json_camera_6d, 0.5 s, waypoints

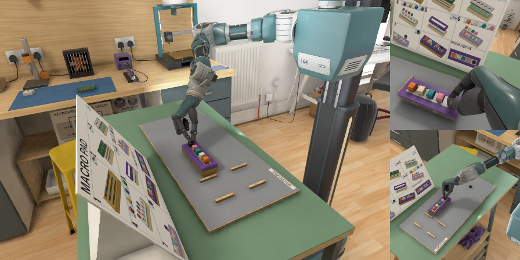R -15 26 835, 25 97 6, -90 25 -36, 0, tips 15 39 125, 17 51 125, 6 44 70, -10 40 62, -21 39 56. Base. Camera 501, -6 -87 -49
{"arm": {"position": [-0.015, 0.026, 0.835], "rotation": [0.369, -0.034, -0.929, -0.897, 0.251, -0.365], "gripper": 0.000, "thumb": [0.015, 0.039, 0.125], "index": [0.017, 0.051, 0.125], "middle": [0.006, 0.044, 0.070], "ring": [-0.010, 0.040, 0.062], "little": [-0.021, 0.039, 0.056]}, "base": [0.000, 0.000, 0.000]}

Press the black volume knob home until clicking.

{"arm": {"position": [0.007, -0.050, 0.836], "rotation": [0.370, -0.034, -0.929, -0.896, 0.250, -0.366], "gripper": 0.018, "thumb": [0.015, 0.023, 0.124], "index": [0.015, 0.071, 0.125], "middle": [0.006, 0.044, 0.075], "ring": [-0.010, 0.040, 0.066], "little": [-0.021, 0.039, 0.059]}, "base": [0.000, 0.000, 0.000]}
